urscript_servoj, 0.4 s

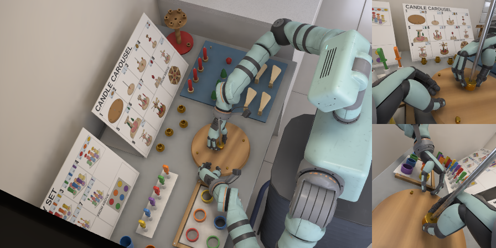R joints 51 39 -68 104 81 -53 22, 371 1 842, -23 13 -96, 43 90 2, 19, tips 12 23 104, 17 54 105, 3 55 105. L joints 6 42 -38 121 35 -44 81, 368 88 839, 1 -70 -72, -100 0 -1, 16, tips 13 -25 105, 18 -54 105, 4 -54 106. Torso joints 287. Base. Camera 105 699 2453, 23 -41 -89, -93 -35 -8
servoj([0.8856, 0.6888, -1.1855, 1.8203, 1.4180, -0.9163, 0.3770]) # right
rq_move(196) # right
set_thumb([0.012, 0.023, 0.104]) # right
set_index([0.017, 0.054, 0.105]) # right
set_middle([0.003, 0.055, 0.105]) # right
servoj([0.1128, 0.7352, -0.6701, 2.1082, 0.6034, -0.7599, 1.4094]) # left
rq_move(203) # left
set_thumb([0.013, -0.025, 0.105]) # left
set_index([0.018, -0.054, 0.105]) # left
set_middle([0.004, -0.054, 0.106]) # left
set_torso([0.287])
set_base([0.000, 0.000, 0.0000])

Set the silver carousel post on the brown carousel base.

servoj([0.6287, 0.5847, -1.0391, 2.0191, 0.7801, -1.2799, 1.3130]) # right
rq_move(242) # right
set_thumb([0.013, 0.039, 0.099]) # right
set_index([0.018, 0.044, 0.102]) # right
set_middle([0.004, 0.048, 0.103]) # right
servoj([0.1138, 0.7339, -0.6743, 2.0975, 0.6054, -0.7557, 1.4067]) # left
rq_move(197) # left
set_index([0.018, -0.053, 0.106]) # left
set_middle([0.002, -0.058, 0.107]) # left
set_base([0.000, 0.000, 0.0002])
